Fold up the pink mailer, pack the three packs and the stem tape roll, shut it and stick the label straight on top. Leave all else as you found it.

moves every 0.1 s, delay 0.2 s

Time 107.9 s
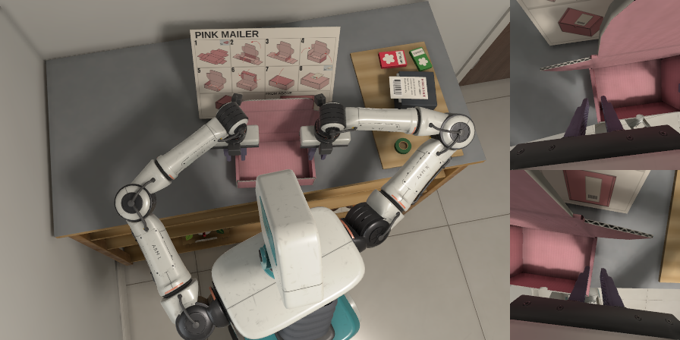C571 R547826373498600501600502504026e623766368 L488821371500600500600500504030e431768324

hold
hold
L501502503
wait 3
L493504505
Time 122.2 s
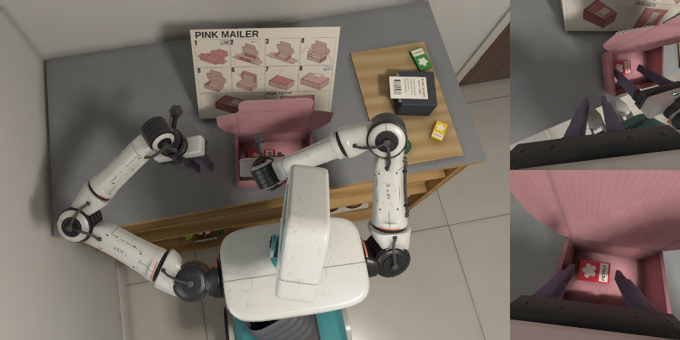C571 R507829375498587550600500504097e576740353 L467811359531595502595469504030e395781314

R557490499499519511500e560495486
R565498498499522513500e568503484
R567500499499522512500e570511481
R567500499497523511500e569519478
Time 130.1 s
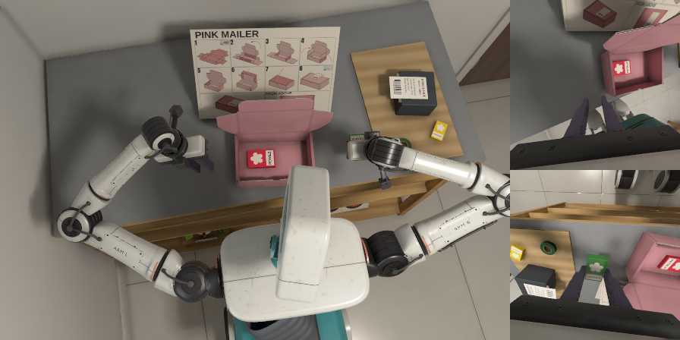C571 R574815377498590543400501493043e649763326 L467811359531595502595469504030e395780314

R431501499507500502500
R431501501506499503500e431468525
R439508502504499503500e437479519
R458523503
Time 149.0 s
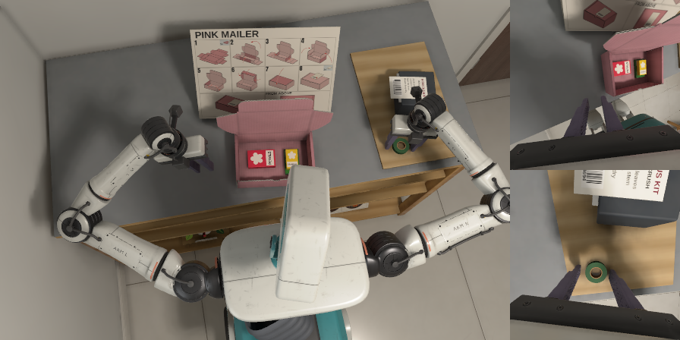C571 R615841387500600500600500491058e655782324 L467811359531595502595469504030e395780314

R500500500500500500490
R500500500500500500490
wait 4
R500500499
hold
hold
hold
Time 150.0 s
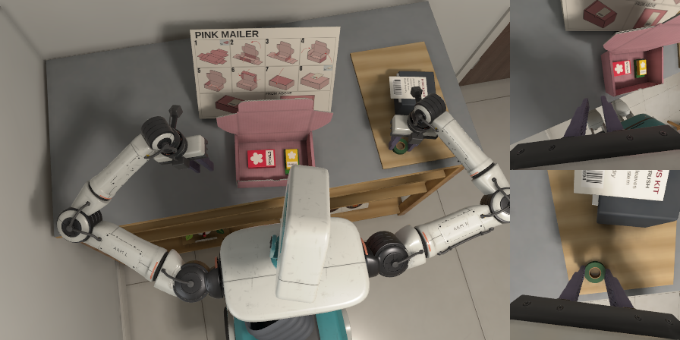C571 R615841386500600500600500491046e655782324 L467811359531595502595469504030e395780314

R501490500
R501478500
R500463500
R498452500
R492452498
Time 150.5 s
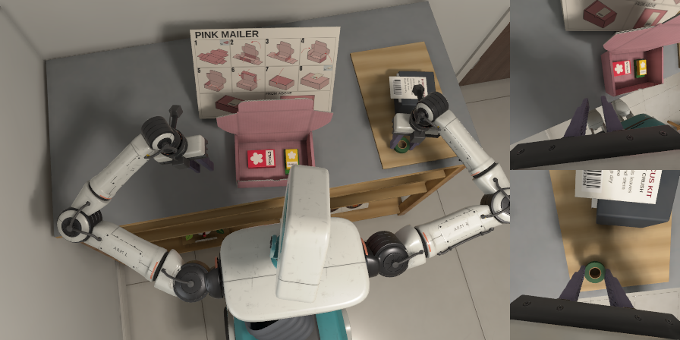C571 R615836386500600500600500491046e655781324 L467811359531595502595469504030e395780314

R483461494500499500500
R464478487500498500500e491482510
R447494481500497500500e488481513
R440501480500497500500e485481517
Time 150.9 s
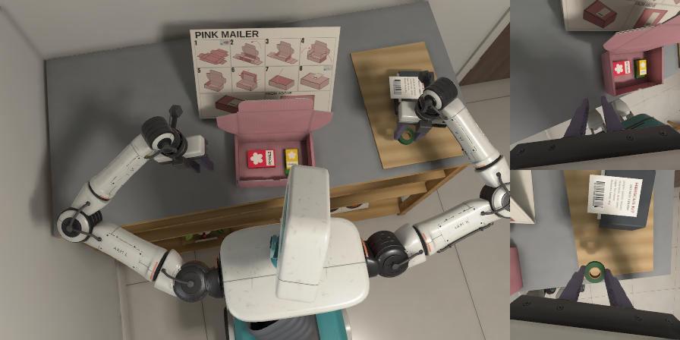C571 R611817385500600500600500491046e652775327 L467811359531595502595469504030e395780314

R438502482499497501500e480480522
R437502485499497501500e474478526
R436502489499497501500e468476528
R435502494500498502500e461476529
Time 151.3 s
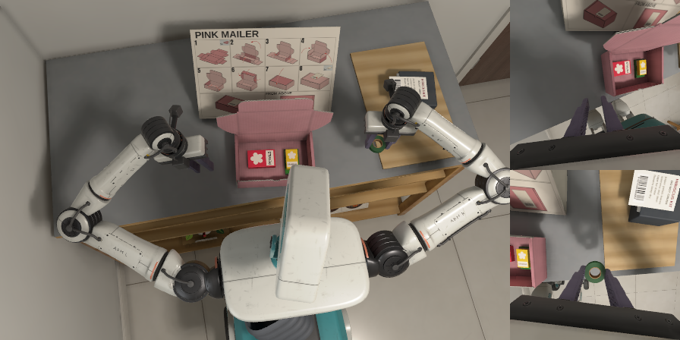C571 R586815377501600501600499496046e645766335 L467811359531595502595469504030e395780314

R435502497500498502500e456478529
R435501499e451481528
R434501501500498501500e446484525
R434501501e443488522
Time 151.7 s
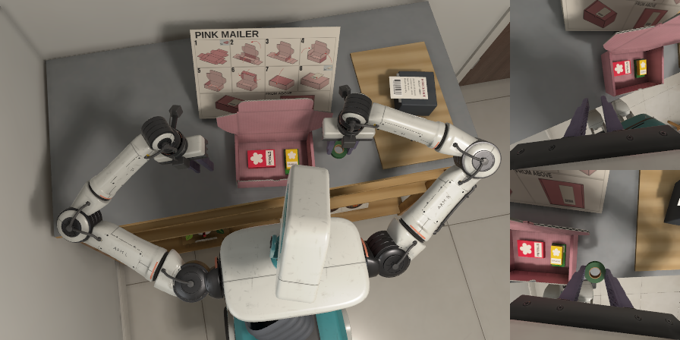C571 R558816374501600500600499500046e628755348 L467811359531595502595469504030e395780314

R434501501500498502500e442491518
R434501501e441495514
R436503501501498502500e442499510
R450515501e455505508
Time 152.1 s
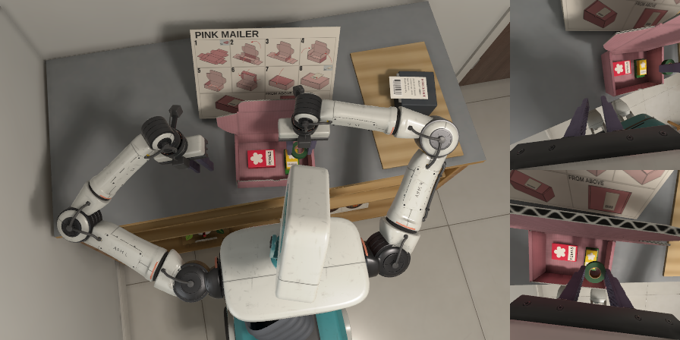C571 R530816374501600500600499502046e602749358 L467811359531595502595469504030e395780314

R468528502e471511508
R484540502e486516510
R495546501500500501500e495518511
R499537501e498514508
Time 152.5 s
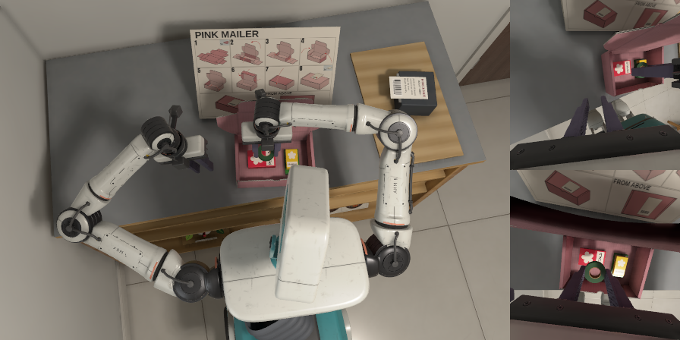C571 R509822373501600500600499504046e582750362 L467811359531595502595469504030e395780314

R500523501500499501517
R500511500
R500503500500500500500
R500500500
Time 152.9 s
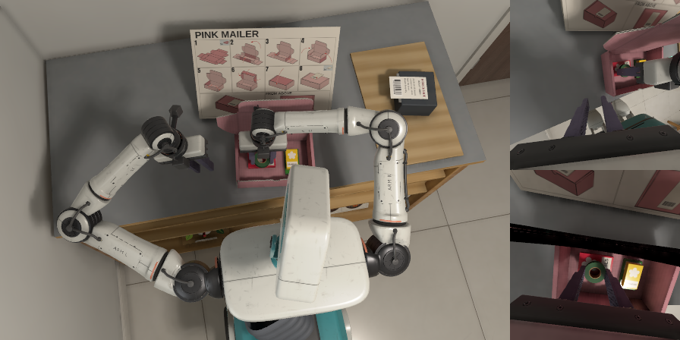C571 R507837374500600500600500505046e581757365 L467811359531595502595469504030e395780314

hold
hold
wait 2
R500481500
R500462500
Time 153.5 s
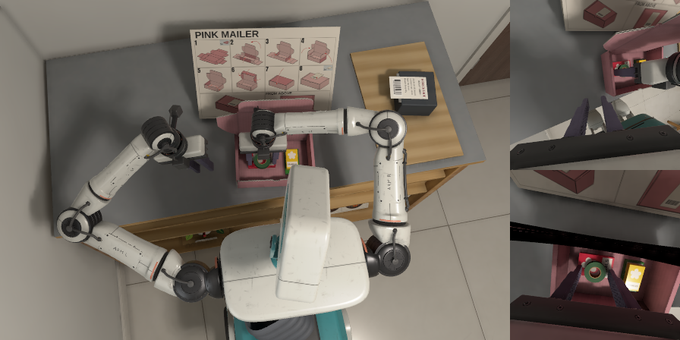C571 R507838374500600500600500505063e580757365 L467811359531595502595469504030e395780314

R501456498
R501460493
R502471480e504482488
R504482470
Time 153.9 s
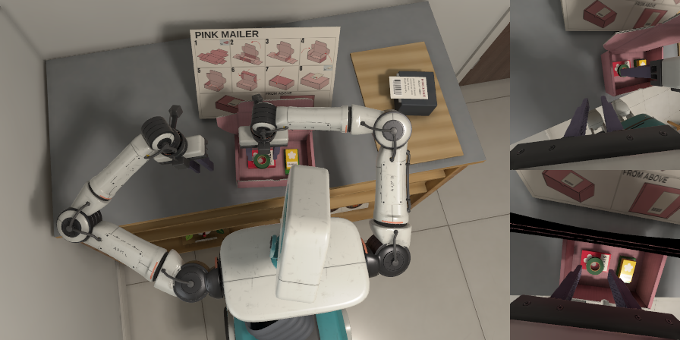C571 R507825373500600500600500505063e582752363 L467811359531595502595469504030e395780314

R504491478
hold
hold
hold
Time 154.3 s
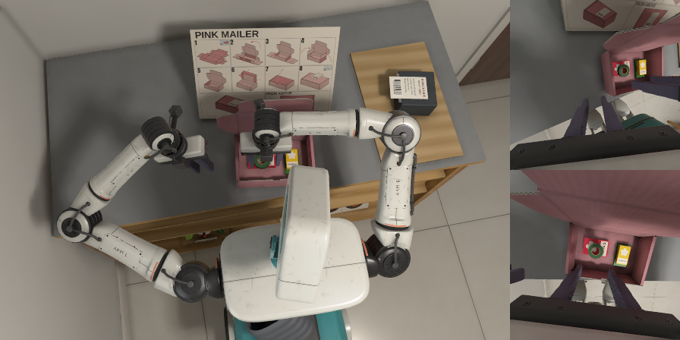C571 R509816364500600500600500505063e584746359 L467811359531595502595469504030e395780314

B499500499
B490500496
B476500490
B461501484
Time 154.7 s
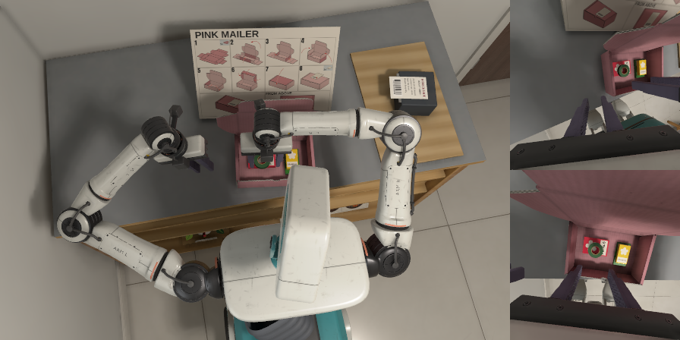C571 R509816364500600500600500505063e584746359 L467811359531595502595469504030e395780314

R500499498 B453501480
B454501480
B463500484
B479500491
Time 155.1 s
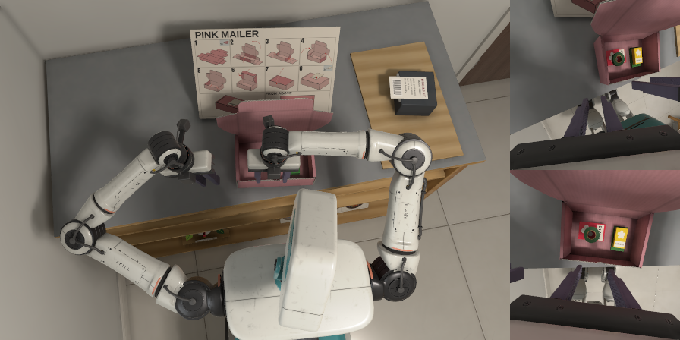C571 R514816350500600500600500500063e589746341 L472811346531595500595469500030e399780305

hold
hold
hold
hold
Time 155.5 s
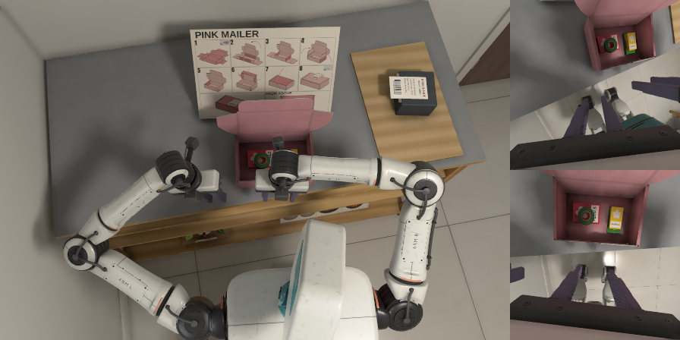C571 R518816339500600500600500497063e592746328 L476811337531595500595469497030e401780298

hold
hold
R512485514491513509474 L502502510500499500488
R524469528481525518500 L505505519
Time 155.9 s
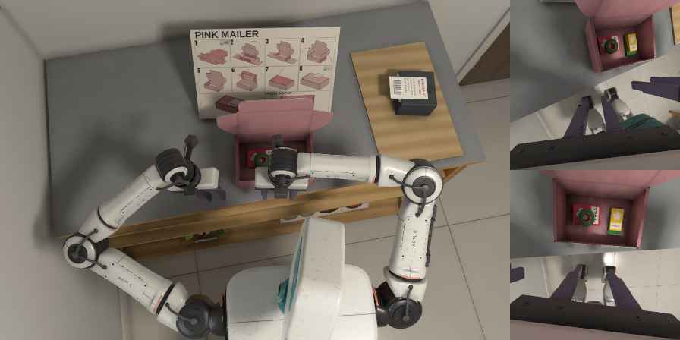C571 R518816340500600500600500497063e592746329 L476811338531595499595469497030e401780299

R531464535478530521500 L508506523500499500500
R529463534478530521500 L506506523500498500500
R528462534478529520500e540520494 L505505522
R528462537478529520500e532517493 L506505522500498500500
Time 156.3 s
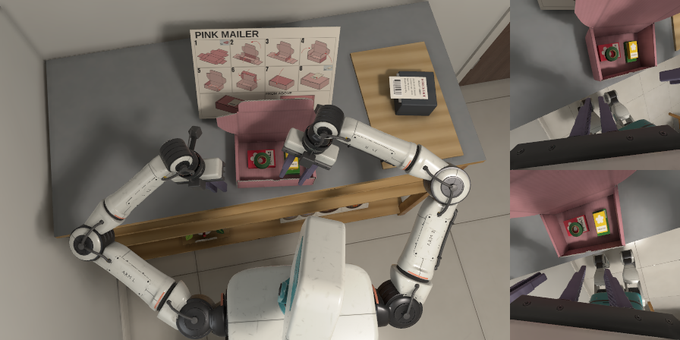C571 R528803351471593479589519459036e609753330 L478813346531595499595469499018e403781303

R527463538479530520500 L506505522
R525464540479530520500 L506506523501498500500
R520470544480528520500 L506506522
R515478547481527519500 L505506522501498500500
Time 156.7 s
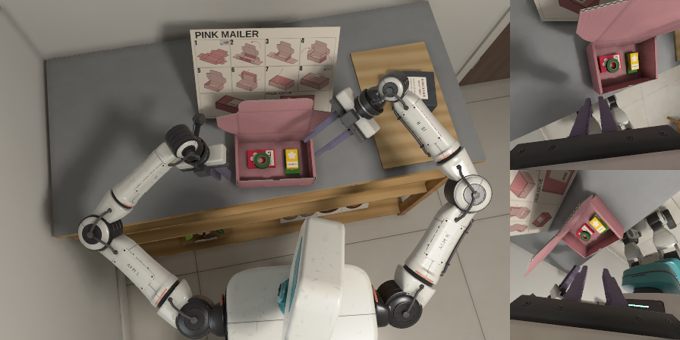C571 R540786368433569474554521418037e625762327 L480815356531595500595469501018e408781309

R510485551481526518500 L505505523
R505490549483523517500e503515503 L506505521500499500500
R499497531490514510500 L504507513500499500500
R494501510497506503500 L501508504
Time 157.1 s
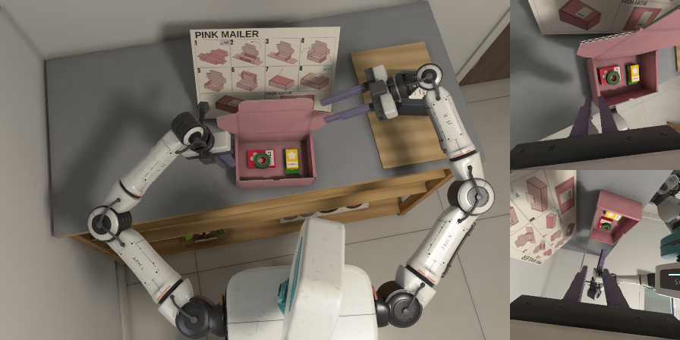C571 R546777389409540490513503401037e630770327 L483818365531595501595469503018e413782314

R494501500
hold
L500500500
hold
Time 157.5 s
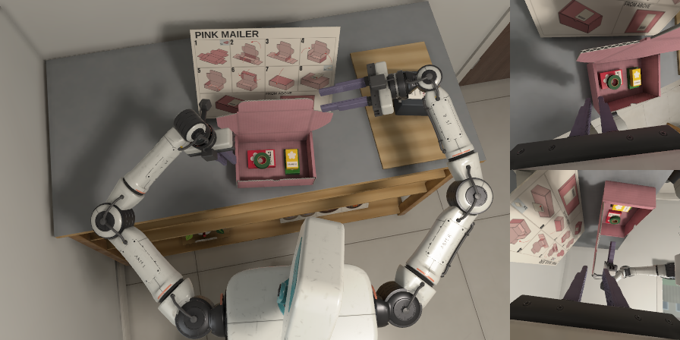C571 R545777394406534496504498400037e631772328 L484820367531595501595469504018e415783316

hold
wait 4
R478507499 L498512501
R458514499500499501500 L496523502e494506495
R456515499 L496523501e495506496
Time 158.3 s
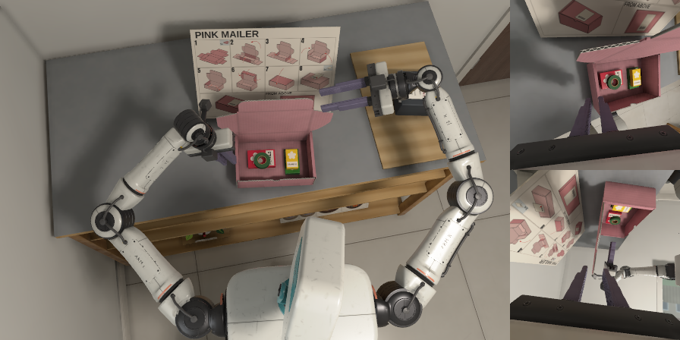C571 R545777394406534496504498400037e631772327 L484820367531595501595469504018e414783316

R468512499500500500464 L499515500
R483506499 L501507500
hold
R500500500
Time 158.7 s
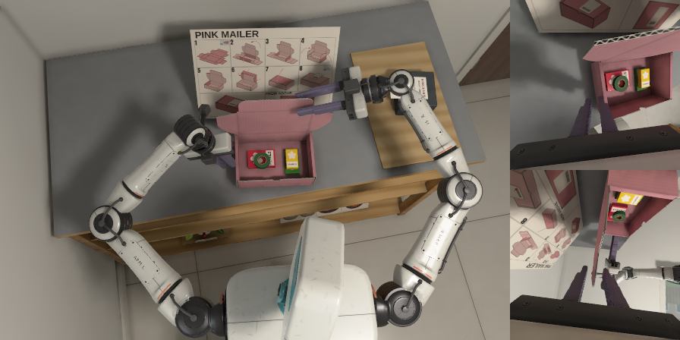C571 R528783394406534495505498400037e625774331 L482829368531595501595469504018e413786314

hold
hold
R500500499502500500500
R500501495516500501500
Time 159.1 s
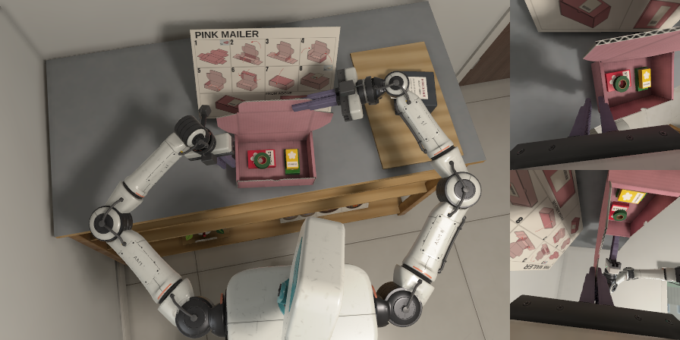C571 R527783393406534495504498400003e625774332 L483829368531595501595469504018e413786314

R501501491531500502500e528504483
R501503491536500502500
R501504494536500501500
R500505496535500501500 L500501500
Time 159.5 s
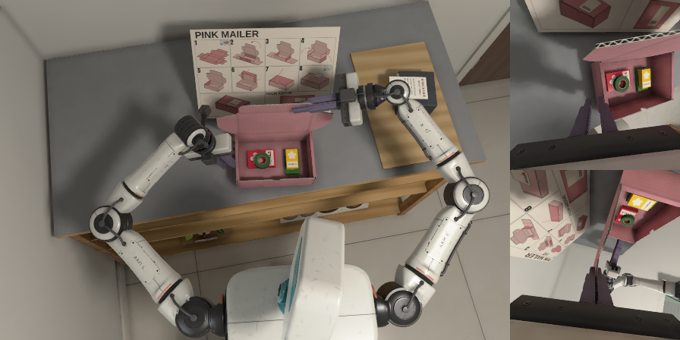C571 R527783392406534501504515401002e632775328 L482829368531595501595469504018e413786314

R500506498535500501500
R500506499534500501500
R500507500534500501500
R500507501534500501500e508526494
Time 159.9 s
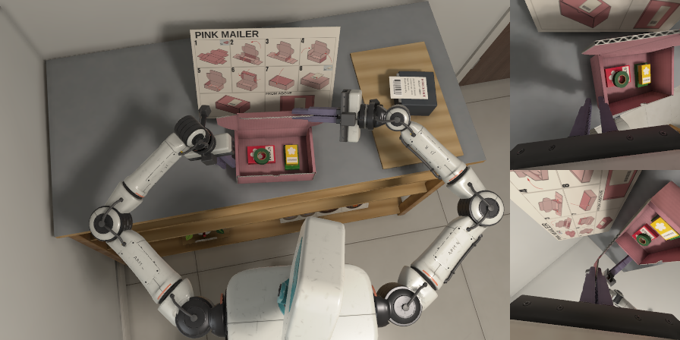C571 R527785389405525519503569428002e641782321 L482829368531595501595469504018e412786314

R500507502533500501500e505527495 Le500500500
R500508504532500501500e501533497
R500508505530501501523e498535498
R500505503518500501500e498521499
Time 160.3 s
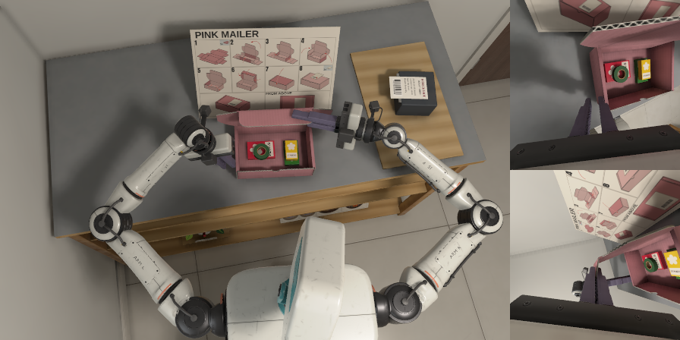C571 R527788389405510528502595470002e645794318 L483829368531595501595469504018e412786314

R500502502506500500500e499507500
hold
hold
hold
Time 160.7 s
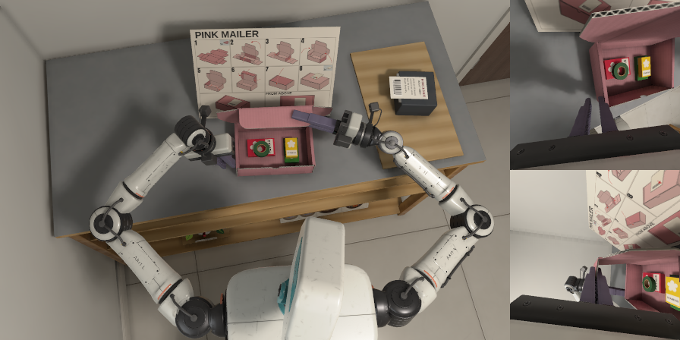C571 R527790390405501530500600498004e644803318 L482829368531595501595469504018e412786314

R501500499497500500500 L500500500
R509496494483500499500
R518490489469500499500
R524486488464500499500
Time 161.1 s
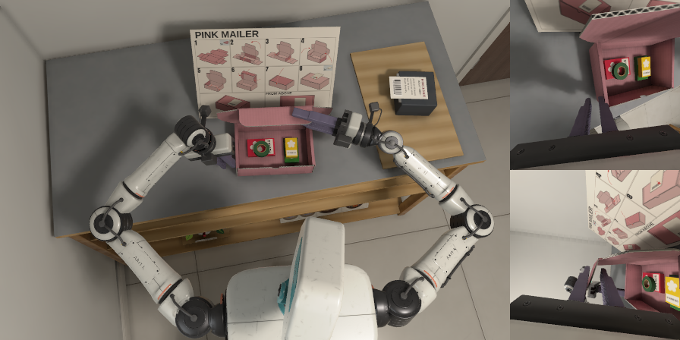C571 R527790390405501530500600498026e644803318 L483829368531595501595469504018e412786314

R526486490465499498500 L499497500499497500518
R529486492471499498500 L495483503496482501500
R528487493478501497511e507481488 L491468505492467502500
R520493499480505488500 L490461505489461502500
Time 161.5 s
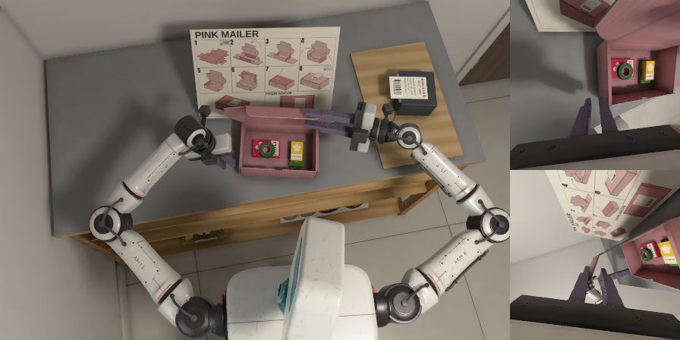C571 R537785386405518525502586449026e649789313 L482829368531595501595469506018e412786314

R512499506479510477500 L489460505489459502500
R508501509479512471500 L488461506489459502500
R509501509479513470500 L488462506489460501500
R510503508479513470500 L490464511489460501500e516473504
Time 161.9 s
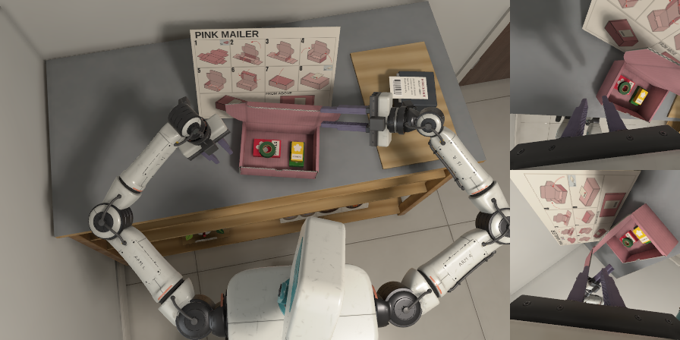C571 R546782385412542523510563423037e648776312 L478813370527596503577477559036e415777315

R510506508479513470500 L491467518490461502500e523467505
R509513510481512472500 L493473526491465502500e530471509
R508520512482511475500 L494479533492469502500e539479514
R505526511485509479500 L499492533495478502500
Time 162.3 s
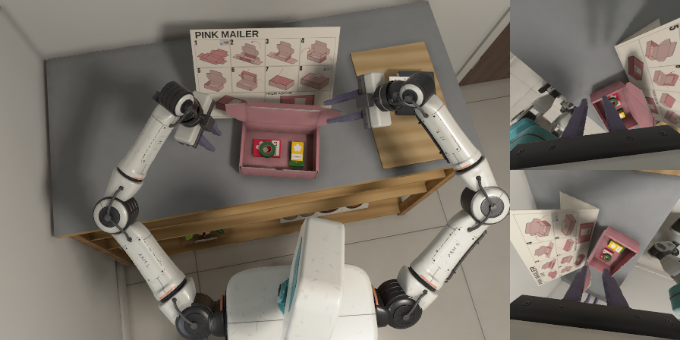C571 R551783389445582516514528405037e628755321 L473797375523597502529492595036e423764317

R501531508489506484500 L507509528498490501500
R497532505494503490500 L510524519
R495532502498501496500 L509531510
R495524500500500499464 L506525503501500500464
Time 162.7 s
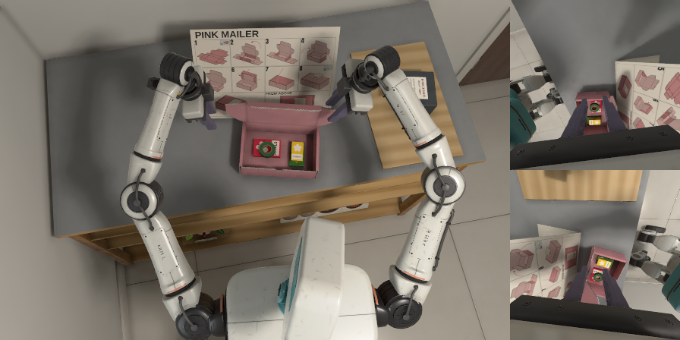C571 R554793393475597501505502400037e605752330 L473793388521598500496501600036e439759324

R497511500e502500500 L503511500
R499502500500500500500 L500502500501500500500
L500500500
hold
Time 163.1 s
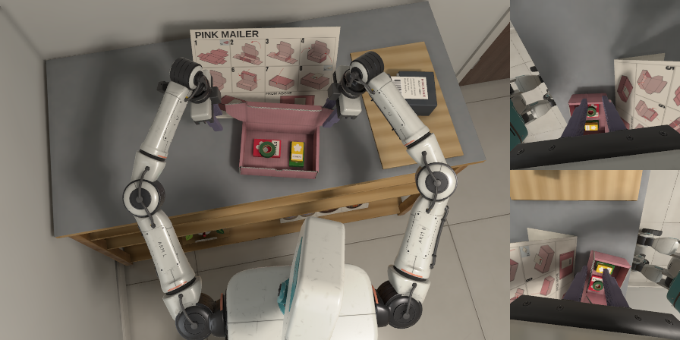C571 R552803394479598499504500400037e604754332 L476803391521598500495501600036e437764325

hold
hold
hold
hold
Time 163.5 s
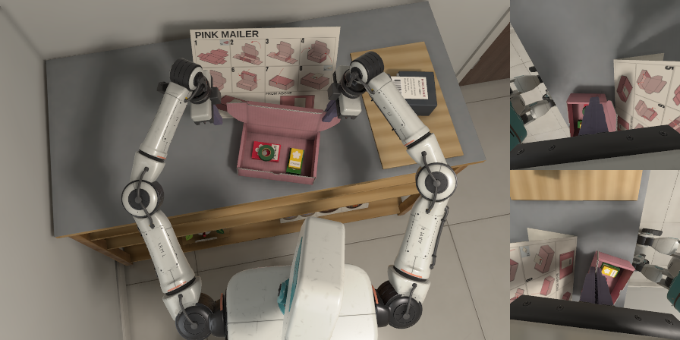C571 R552803394479598499504500400002e604754332 L476803391521598501496500600000e436764325

hold
R500500500500500500534 L504504492504519504530
R501497500 L509508485507537507500
R507480500 L510510484508543508500
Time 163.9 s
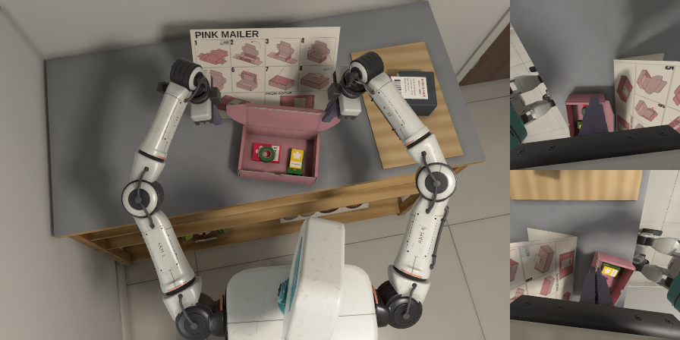C571 R552803394479598499504500400002e604754332 L476803391521598501496500600000e436764325

R512463499500499501500 L510510485509544508500
R510463497503498507500 L511510485509544508500
R505473496505497514500 L511511486508543508500
R502482496508495522500 L513515488508543509500e493503497
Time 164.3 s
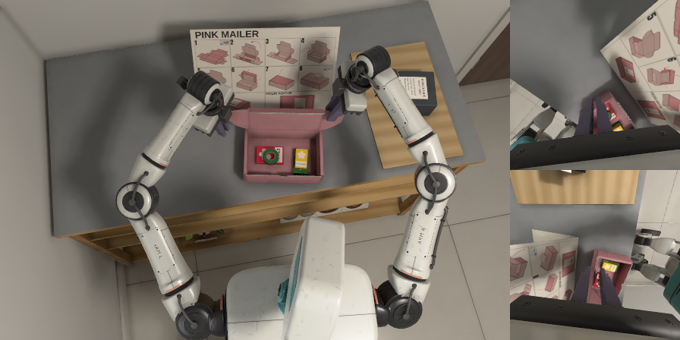C571 R555795393478598499505500400032e603752331 L480807384510599504555491583019e433765323

R497486495510493527500 L514519490508544509500
R496488493510493529500 L516523492508544508500
R496488492510493529500e551530481 L515527495508540507500
R497487492511493529500e544533481 L510530497505525505500
